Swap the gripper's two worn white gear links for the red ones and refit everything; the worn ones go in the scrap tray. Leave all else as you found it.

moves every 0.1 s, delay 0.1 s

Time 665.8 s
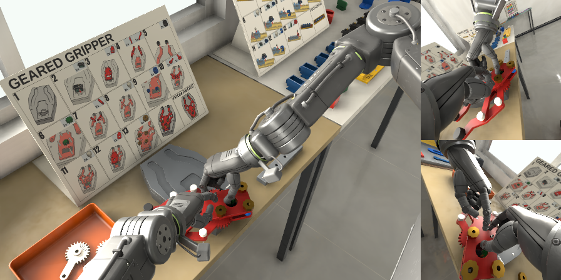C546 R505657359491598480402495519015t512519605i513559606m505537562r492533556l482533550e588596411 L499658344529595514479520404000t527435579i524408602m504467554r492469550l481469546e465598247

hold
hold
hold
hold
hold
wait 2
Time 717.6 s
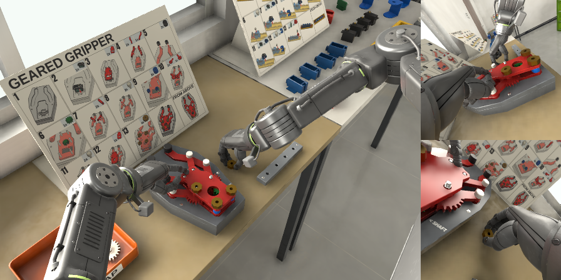C546 R515674395500600500426500567011t512528604i520552605m505551605r492534550l482534545e598608413 L481664366533594509461522411000t528435579i524405601m505466554r492469549l481469546e469613271

Rt500501500 Li499505502
Rt500501500i499500500r500500502l500500502
R501499499 Li500503501
R501494499500499500500t501500500r500500501l500499501
R500488500500496500500t500502500i500498500
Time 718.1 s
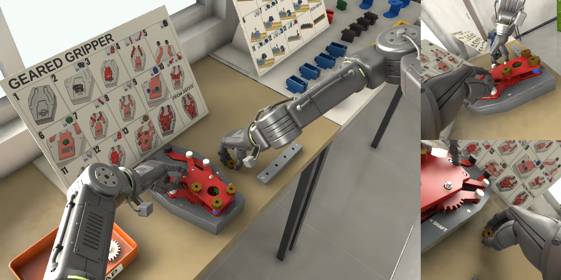C546 R515673395500600500425501567016t512525605i520554606m505553605r492534553l482533548e598608413 L481663366533594510461523411000t528435579i525407602m505466554r492469550l481469546e469613271

R500480500500485500500t500502499i500498499r500500501e510487501
R499475499500473501500e519482502
R498473496500464501500
R496473493500460501500t500498501i500501501m500501501r500500502l501500502
R494474490500458501500t500498501
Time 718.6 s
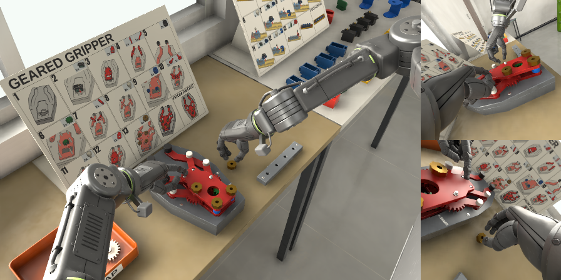C546 R514664394501600500407501538013t512527604i520553605m505553605r492534554l482533549e604602413 L481663366533594510461523411000t528435579i525407602m505466554r492469550l481469546e469614271

R492474488500457501500
R491475486500457501500
R490476485499458501500
R489478483499459501500
R488480482499460501500
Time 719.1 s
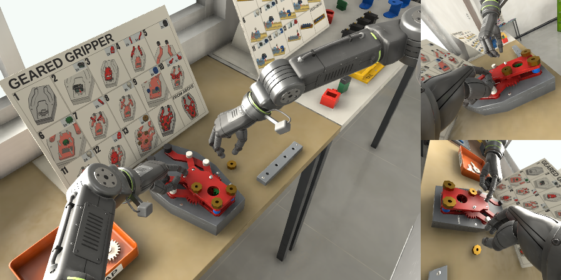C546 R511654388500600500403500475015t512526605i520553606m505553606r492534556l482533550e604597413 L481663366533594510461523411000t528435579i525407602m505466554r492469550l481469546e469614271

R488483481500460501500e475496499
R488487481500461501500
R488492479500461500500
R487497478499460500500
R486501477499460500500
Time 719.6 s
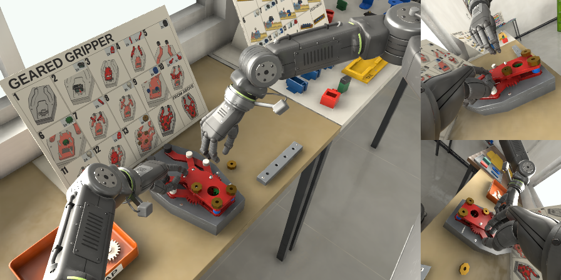C546 R506650380501600500427501432015t512526605i520553606m505553606r492534556l482533550e593597412 L481663366533594510461523411000t528435579i525407602m505466554r492469550l481469546e469613271

R487504478499461501500
R490508483500468501500
R494510488500476501500
R498509494500486500500
R500505498
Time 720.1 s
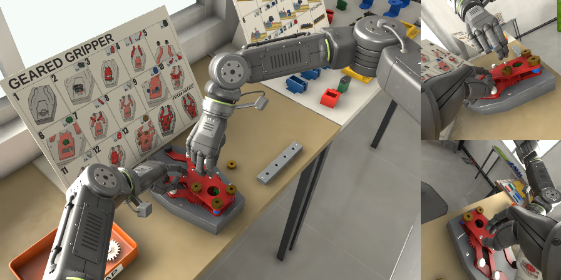C546 R502653374500600500461500408015t512526605i520553606m505553606r492534556l482533550e581602410 L481663366533594510461523411000t528435579i525407602m505466554r492469550l481469546e469613271

Re496497499
hold
hold
hold
hold
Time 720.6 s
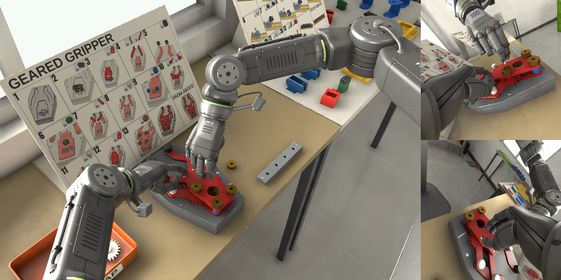C546 R502654374500600500463500407015t512526605i520553606m505553606r492534556l482533550e580601409 L481663366533594510461523411000t528435579i525407602m505466554r492469550l481469546e469613271

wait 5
R502496502500507500500t500496500i500504500m500504500
R503493504500516500500t500493500i500506500m500506500
R507492510500527500500
R511493515500534501500
R514496519500538501500
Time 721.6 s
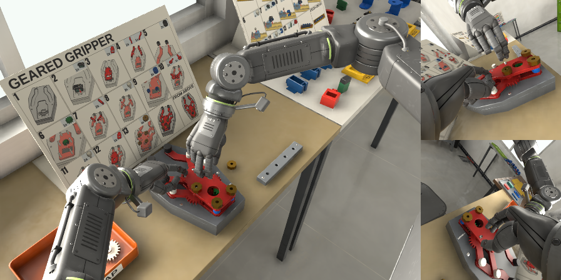C546 R503652376500600500442500419027t512519605i520559606m505559606r492534556l482533550e587599411 L481663366533594510461523411000t528435579i525407602m505466554r492469550l481469546e469613271

R514498521500540501500
R514501521500540500500e532486503
R513504520499540500500
R513508519499540500500
R513512518500539500500
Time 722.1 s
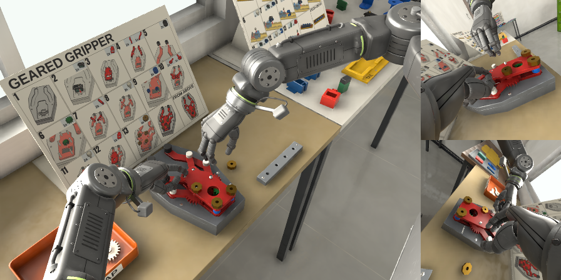C546 R508652384500600500410500457028t512519605i520559606m505559606r492534556l482533550e600595413 L481663366533594510461523411000t528435579i525407602m505466554r492469550l481469546e469614271

R512514517500539500500
R510516515500539501500
R510519514500541501500
R509521514500542501500
R509522514500542500500
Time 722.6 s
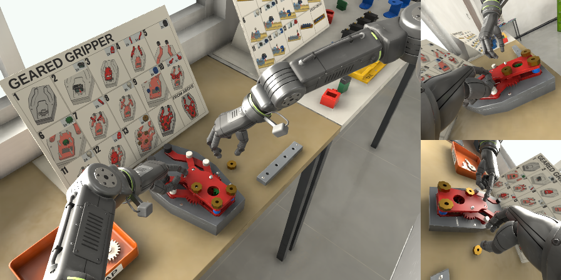C546 R512659391500600500401500510028t512519605i520559606m505559606r492534556l482533550e605597413 L481663366533594510461523411000t528435579i525407602m505466554r492469550l481469546e469614271

R508522513500541500500
R506521509501533500500
R503519505501524500500e485508500
R501513502e489504500
R501508501
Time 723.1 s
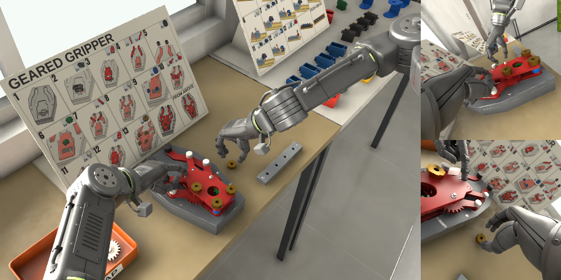C546 R515667395500600500416500554028t512519605i520559606m505559606r492534556l482533550e601602413 L481663366533594510461523411000t528435579i525407602m505466554r492469550l481469546e469613271

R501503500500502500500
R501501500
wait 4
R501500501
hold
hold
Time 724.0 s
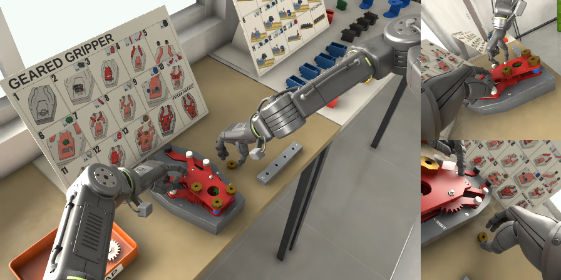C546 R515668395500600500418500557028t512519605i520559606m505559606r492534556l482533550e600602413 L481663366533594510461523411000t528435579i525407602m505466554r492469550l481469546e469613271

R501500500
hold
hold
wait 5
R501505500
R501511499
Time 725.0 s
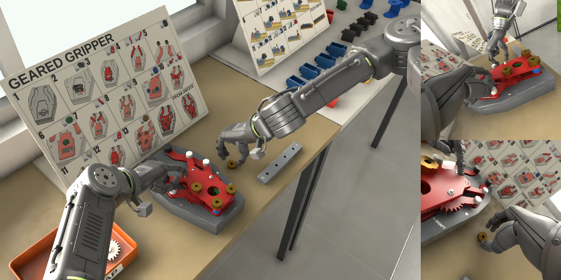C546 R515669395500600500418500557028t512519605i520559606m505559606r492534556l482533550e600603413 L481663366533594510461523411000t528435579i525407602m505466554r492469550l481469546e469613271

R501515499
R500515499
R500510500
hold
hold
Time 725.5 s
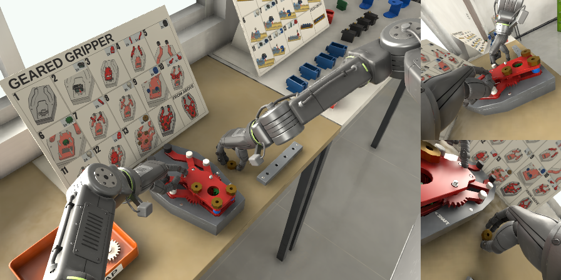C546 R515674395500600500418500557028t512519605i520559606m505559605r492534556l482533550e599605413 L481663366533594510461523411000t528435579i525407602m505466554r492469550l481469546e469613271

hold
R501501500
Rt500505500i500495500m500496500
Rt501505499i500497499m500498499
Rt501509498i499494498m500496498r500500498l500500498
Rt501510498i499494499m500496499
